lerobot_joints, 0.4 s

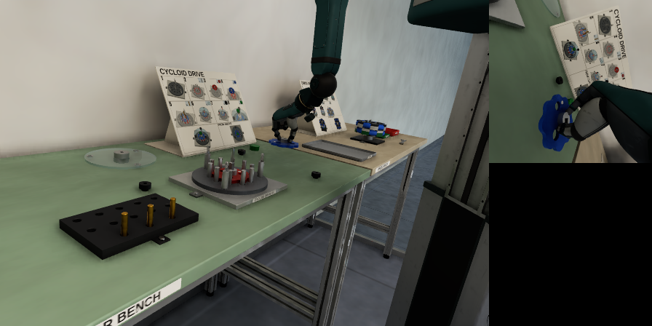R joints 62 81 105 -51 -38, 276 -434 85, -22 -38 -90, 84 -54 3, 12, tips 16 26 125, 16 63 126, 7 44 66. Torso joints 980. Base. Camera 559 652 297, -14 -95 -27, -99 11 12
{"j1.pos": 62.5, "j2.pos": 80.7, "j3.pos": 105.1, "j4.pos": -51.4, "j5.pos": -38.2, "grip.pos": 13, "thumb_x.pos": 15.7, "thumb_y.pos": 26.3, "thumb_z.pos": 124.6, "index_x.pos": 15.5, "index_y.pos": 63.0, "index_z.pos": 125.8, "middle_x.pos": 6.9, "middle_y.pos": 43.8, "middle_z.pos": 65.6, "t1.pos": 980.4, "forward.pos": 0.0, "left.pos": 0.0, "turn_left.pos": 0.0}

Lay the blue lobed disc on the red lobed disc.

{"j1.pos": 51.6, "j2.pos": 75.9, "j3.pos": 115.0, "j4.pos": -56.4, "j5.pos": -38.1, "grip.pos": 0, "thumb_x.pos": 16.4, "thumb_y.pos": 39.1, "thumb_z.pos": 121.6, "index_x.pos": 17.2, "index_y.pos": 51.4, "index_z.pos": 122.0, "middle_x.pos": 6.9, "middle_y.pos": 44.8, "middle_z.pos": 62.3, "t1.pos": 980.5, "forward.pos": 0.0, "left.pos": 0.0, "turn_left.pos": 0.0}
